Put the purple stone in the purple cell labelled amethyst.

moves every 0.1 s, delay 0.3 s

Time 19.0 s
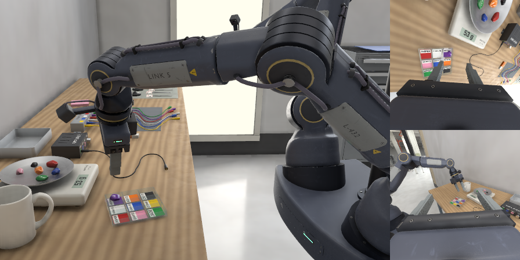C519 R512533506448507415414502552110e593486514 L456579434486591539469458585055e533513375

done
